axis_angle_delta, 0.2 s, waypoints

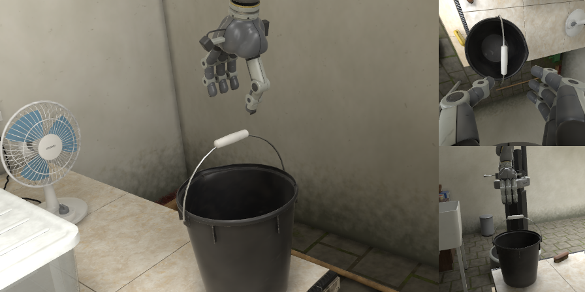R 754 453 488, 22 15 -96, 81 52 27, 72, tips 0 -49 176, 30 46 178, 0 46 178, -30 46 178. Camera -336 520 832, 92 -1 -39, -6 -99 -11

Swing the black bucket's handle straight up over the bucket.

position: -0.6 -0.4 3.2; rotation: -0.46 0.87 -0.19 0.3; gripper: 7.2; thumb: 0.0 0.0 0.0; index: 0.0 0.0 0.0; middle: 0.0 0.0 0.0; ring: 0.0 0.0 0.0
